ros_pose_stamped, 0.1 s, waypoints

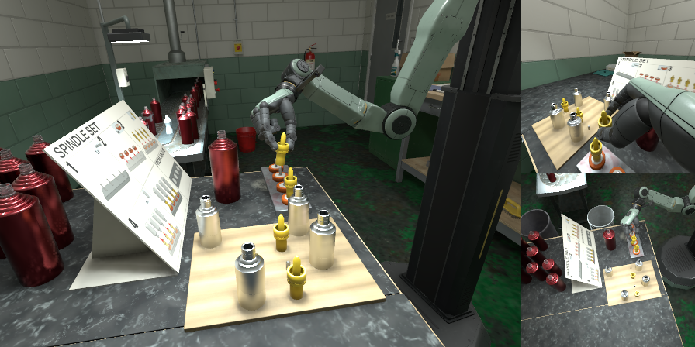R 616 75 167, 4 65 -76, 95 21 23, 13, tips 20 32 148, 21 76 150, 8 54 76, -13 52 67. Base. Camera 849 704 391, -25 -88 -41, -96 29 -4
pose: {position: {x: 0.6157, y: 0.0751, z: 0.1666}, orientation: {x: -0.560, y: -0.753, z: -0.289, w: 0.188}}
gripper: {position: 0.0135}
thumb: {thumb_x: 0.0199, thumb_y: 0.0323, thumb_z: 0.1484}
index: {index_x: 0.0214, index_y: 0.0755, index_z: 0.1500}
middle: {middle_x: 0.0083, middle_y: 0.0542, middle_z: 0.0756}
ring: {ring_x: -0.0135, ring_y: 0.0518, ring_z: 0.0673}
base: {forward: 0.0000, left: 0.0000, turn_left: 0.000}

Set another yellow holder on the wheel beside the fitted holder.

pose: {position: {x: 0.5921, y: 0.0318, z: 0.1310}, orientation: {x: -0.571, y: -0.745, z: -0.279, w: 0.203}}
gripper: {position: 0.0002}
thumb: {thumb_x: 0.0218, thumb_y: 0.0558, thumb_z: 0.1420}
index: {index_x: 0.0248, index_y: 0.0534, index_z: 0.1420}
middle: {middle_x: 0.0083, middle_y: 0.0538, middle_z: 0.0758}
ring: {ring_x: -0.0134, ring_y: 0.0519, ring_z: 0.0674}
base: {forward: -0.0002, left: 0.0000, turn_left: 0.000}
